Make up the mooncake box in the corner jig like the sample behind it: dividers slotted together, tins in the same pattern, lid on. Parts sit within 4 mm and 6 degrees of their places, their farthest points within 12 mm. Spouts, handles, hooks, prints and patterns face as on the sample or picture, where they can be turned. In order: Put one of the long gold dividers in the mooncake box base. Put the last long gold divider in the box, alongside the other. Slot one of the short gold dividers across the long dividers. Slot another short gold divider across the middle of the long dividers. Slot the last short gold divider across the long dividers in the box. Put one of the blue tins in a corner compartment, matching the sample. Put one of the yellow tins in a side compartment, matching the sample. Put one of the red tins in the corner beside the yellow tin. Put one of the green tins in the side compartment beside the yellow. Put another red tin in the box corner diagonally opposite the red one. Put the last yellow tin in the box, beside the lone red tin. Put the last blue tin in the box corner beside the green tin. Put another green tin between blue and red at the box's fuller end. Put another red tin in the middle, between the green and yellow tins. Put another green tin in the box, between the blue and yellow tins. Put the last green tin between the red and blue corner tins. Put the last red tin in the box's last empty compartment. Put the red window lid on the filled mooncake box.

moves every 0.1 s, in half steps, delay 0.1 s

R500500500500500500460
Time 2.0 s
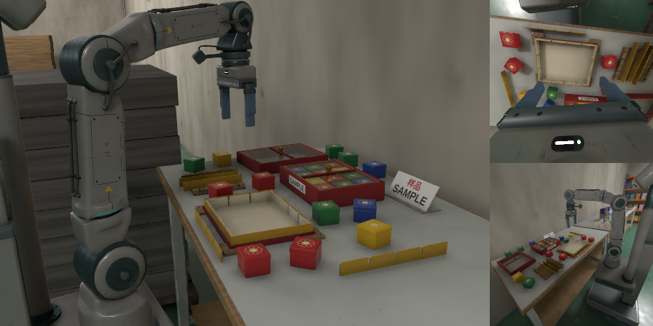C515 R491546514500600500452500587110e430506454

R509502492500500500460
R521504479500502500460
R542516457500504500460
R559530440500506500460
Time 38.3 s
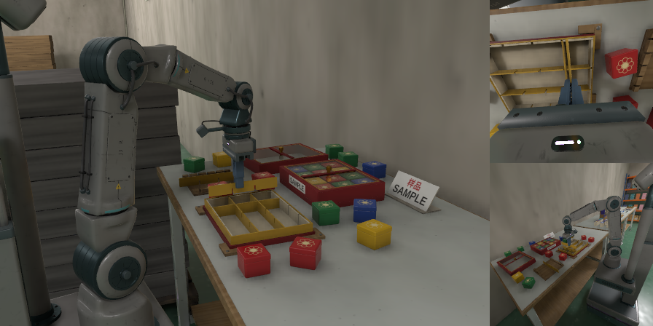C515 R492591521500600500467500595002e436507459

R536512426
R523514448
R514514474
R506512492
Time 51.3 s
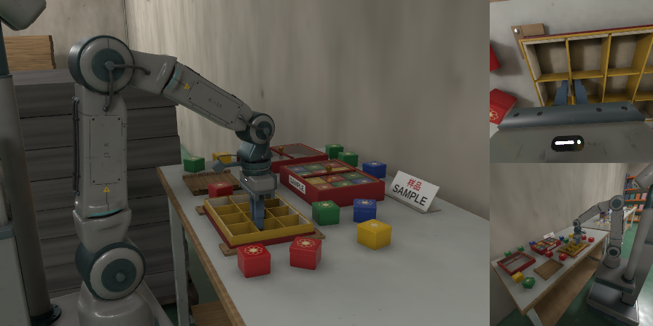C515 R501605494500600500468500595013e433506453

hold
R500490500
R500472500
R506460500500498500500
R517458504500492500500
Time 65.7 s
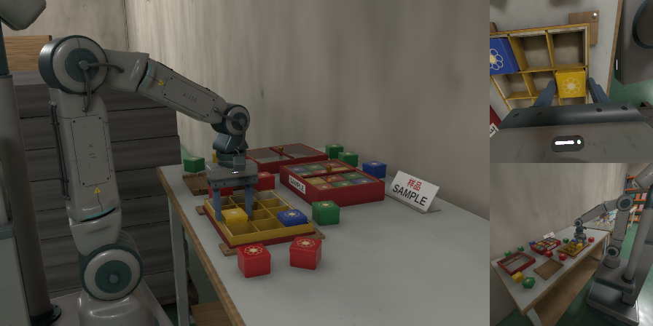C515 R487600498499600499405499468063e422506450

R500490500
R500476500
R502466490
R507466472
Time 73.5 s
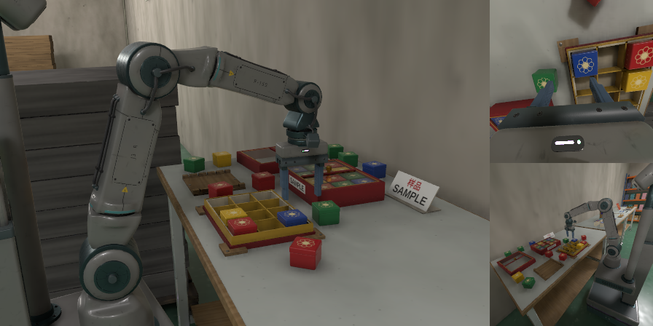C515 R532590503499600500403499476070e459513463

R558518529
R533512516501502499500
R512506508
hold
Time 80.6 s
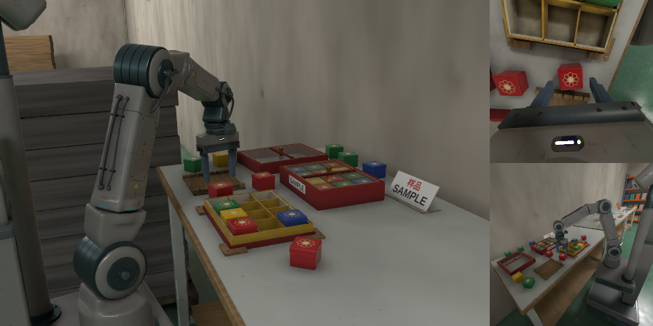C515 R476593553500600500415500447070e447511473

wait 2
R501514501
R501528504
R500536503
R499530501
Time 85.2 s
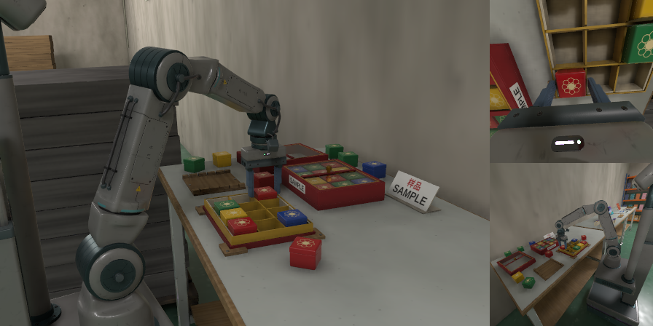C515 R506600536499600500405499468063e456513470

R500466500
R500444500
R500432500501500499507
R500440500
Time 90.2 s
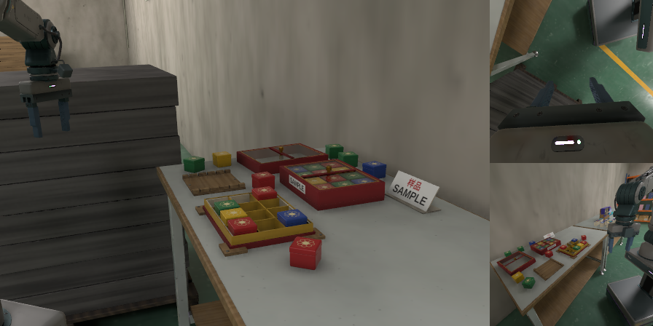C515 R371552520500600500454500411070e380479433

B477498535
B484499524
R503500500 B492499511
B501499507
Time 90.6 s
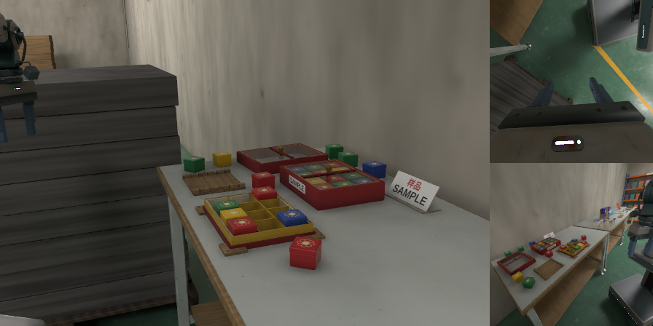C515 R360552512500600500461500408070e375479427

B511499513
B523500525
B534501541
B544502553
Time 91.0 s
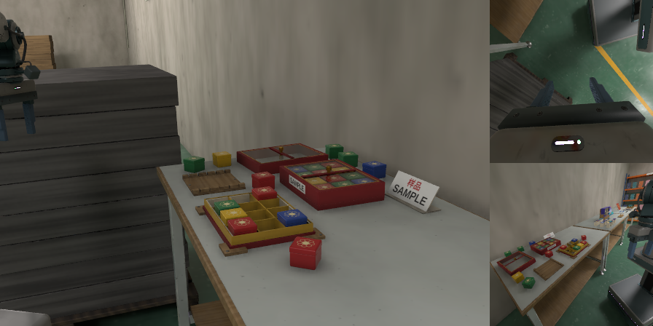C515 R356552520499600500465500406070e375478435

B553503560
R497500500 B561504566
B566505572
B570505575
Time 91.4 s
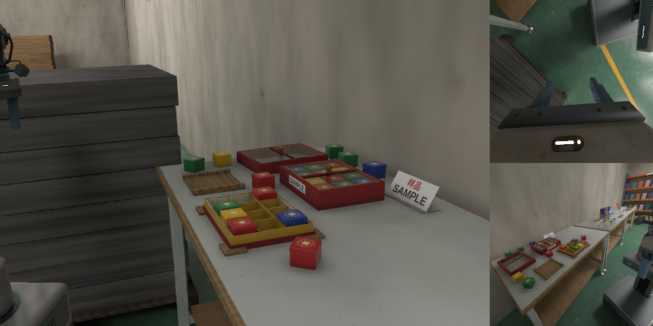C515 R336552539499600500481500402070e369478459

B571506575
B571506574
B569506572
B565505565
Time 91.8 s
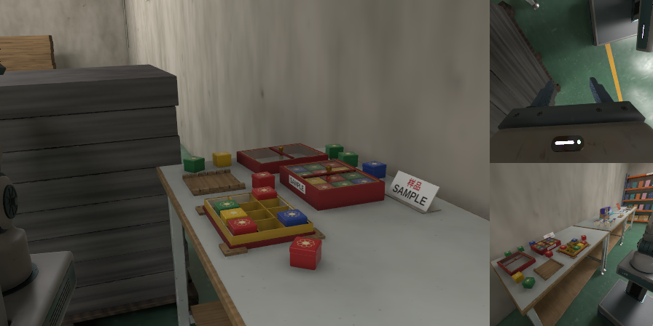C515 R307552557500600500502500400070e357479486

B559504558
R500500500 B551503549
B541503540
B531502530
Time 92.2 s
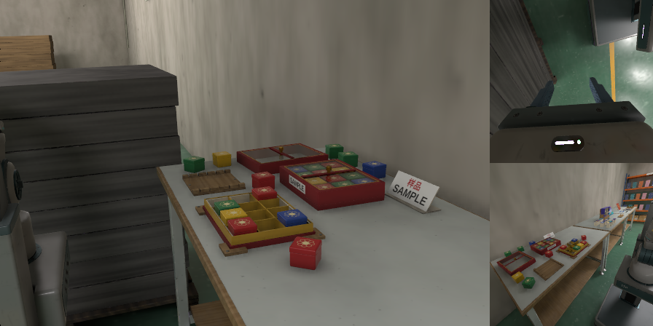C515 R284552568500600500518500402070e344479504

R503498497 B520502518
R506498500
B502501497
R501498499 B502501491
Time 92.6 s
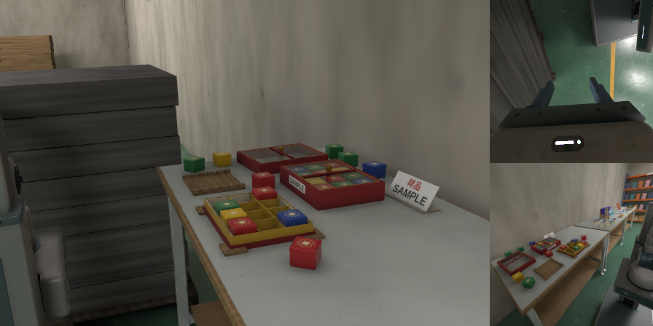C515 R280552570500600500520500402070e341479508

B506501485
B509501476
R501500501 B512501468
B514501460
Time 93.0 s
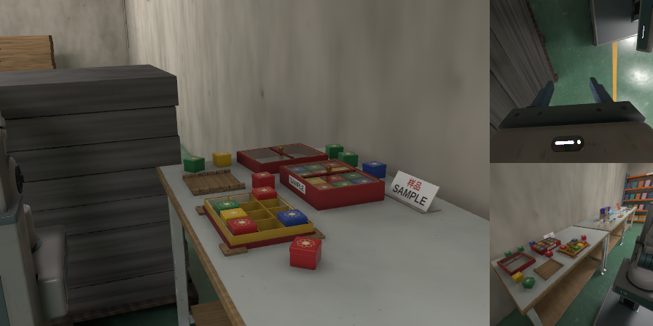C515 R285552577500600500515500401070e342479512

R501500501 B517501453
B519500445
R501500501500502500500 B521500438
B523500431
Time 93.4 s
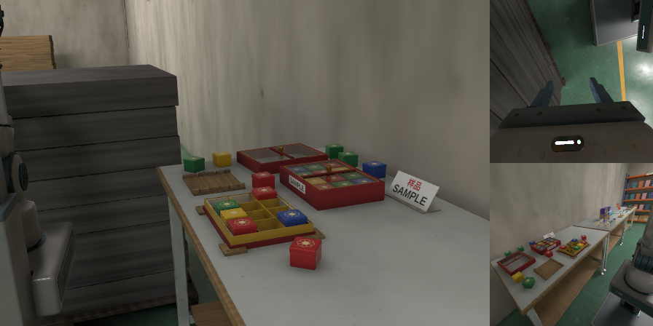C515 R297552593500600500502500400070e346479521

B525499426
R501500501 B527499420
R503500500 B529498414
B530498410
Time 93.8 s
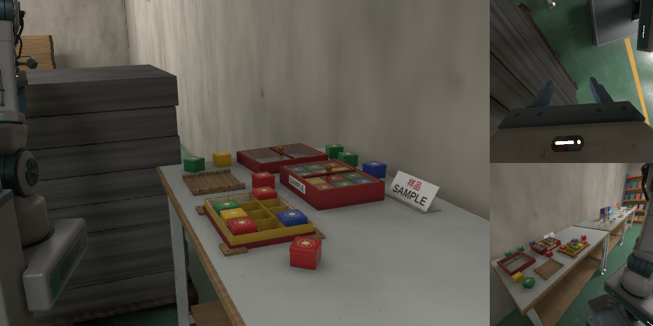C515 R319552614500600500483500402070e353479534

B532497406
B533497404
R501500501 B534497402
B534496401
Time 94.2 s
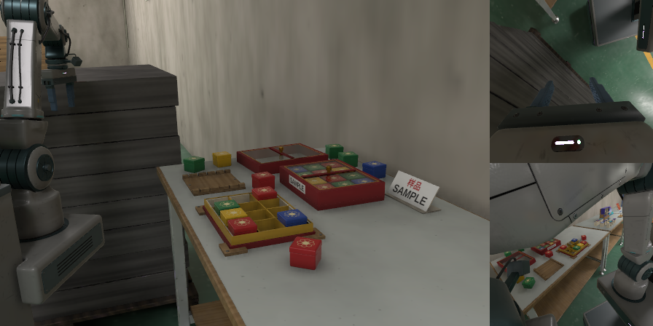C515 R352552632500600500459500409070e366479546

B534496401
B534496401
B535496404
B535496405
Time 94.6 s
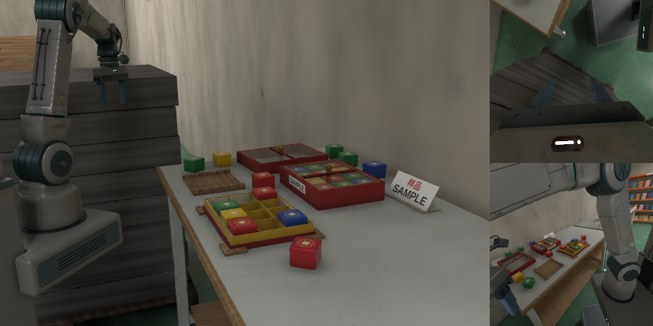C515 R392552642500600500437500423070e383479556

B534496407
B533496409
B533496413
B532496417
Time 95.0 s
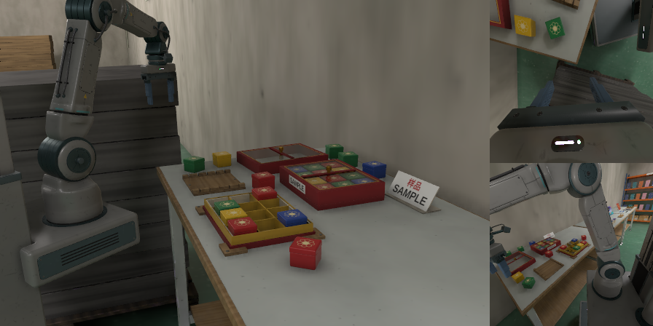C515 R432552642500600500419500441070e401479560

B530496422
B528496426
B527497432
B525497438
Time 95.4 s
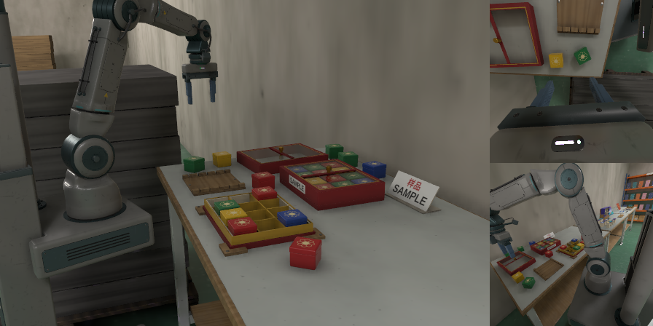C515 R465552633500600500408500461070e417479561

R497500500 B523497443
B521497446
B519497452
B516498459
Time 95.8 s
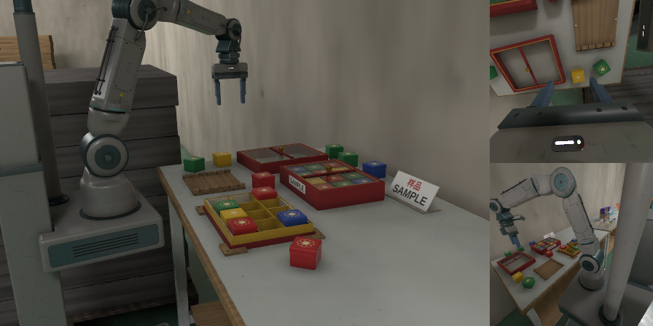C515 R488552623500600500403500476070e429478559

B514498465
B511498470
B509498476
R499500501 B506498484
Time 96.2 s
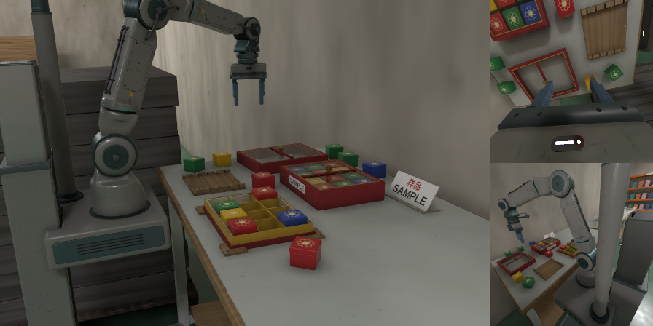C515 R500552616500600500401500485070e435479557

R497498503499498499500 B503498490
hold
hold
hold
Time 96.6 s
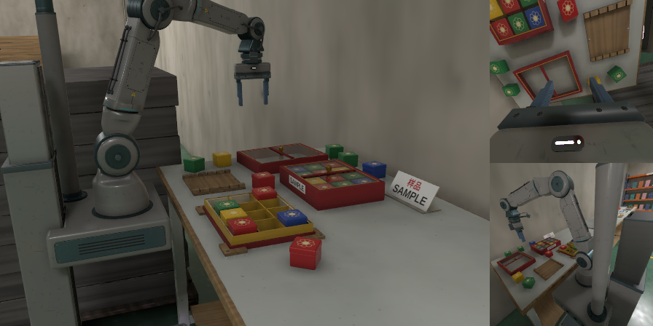C515 R501552615500600500401500485070e436478557

hold
hold
hold
hold
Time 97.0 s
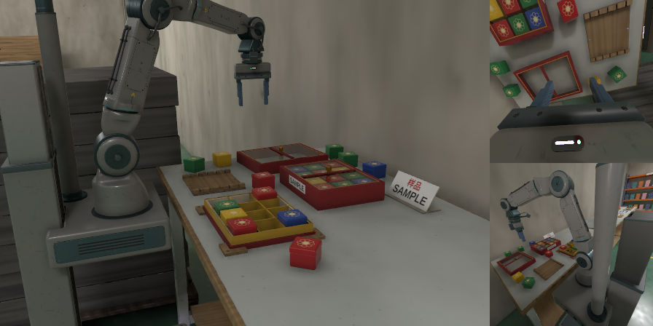C515 R502552614500600500401500485070e436478557

hold
hold
R491504508500498500500 B500500500
R479510519500494500500
R464530535500492500500
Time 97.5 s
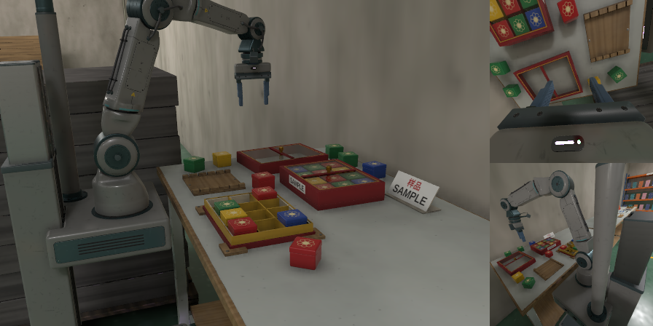C515 R501552615500600500401500485070e436478557

R453550544500488500500
R447566549500486500500
R446572551500486500500
R446574551500488500500
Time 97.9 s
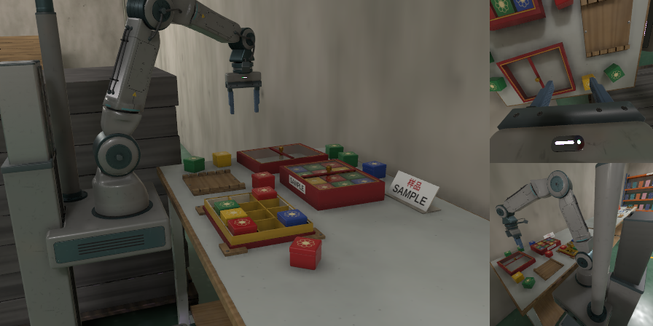C515 R491563624500600500403500476070e437479561

R446576551501488501500
R449578548501488501500
R450578547500486500500
R452576545500488500500
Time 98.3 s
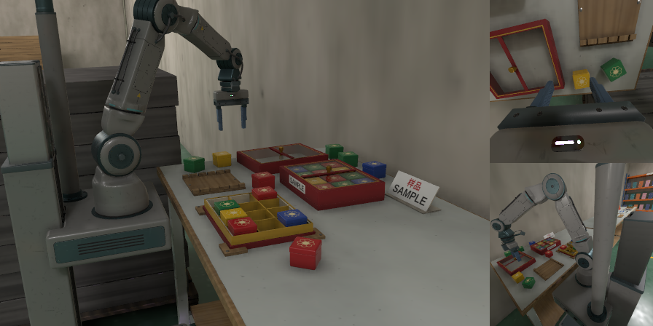C515 R481579634500600500405500468070e441482568

R458570540500490500500
R471554528500492500500
R481538517
R491518508503498500500
